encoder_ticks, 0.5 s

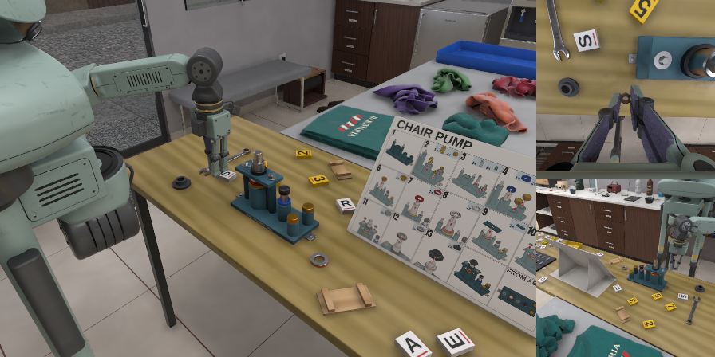R joints -84 104 67 128 65 98 -50, 552 98 119, 0 0 -100, 3 -100 0, 15. Torso joints 578. Base. Camera 83 -575 598, 58 61 -54, 71 -70 -2
1087,3236,2815,3503,2784,3164,1483,15,578,0,0,2048

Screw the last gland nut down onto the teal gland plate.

1127,3253,2799,3463,2766,3182,1715,12,578,0,0,2048
